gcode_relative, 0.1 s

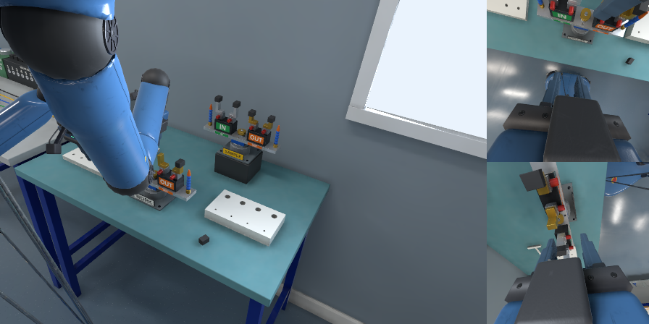R 502 61 226, 2 19 -98, -100 2 -1, 49. L 337 100 253, 34 1 -94, 3 -100 -1, 30. Base. Camera -179 -573 779, 77 34 -55, 46 -88 10

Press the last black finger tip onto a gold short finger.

T1 G91 G1 X-4.7 Y-7.9 Z-3.0 A-0.4 B0.0 C-0.5 S48.6
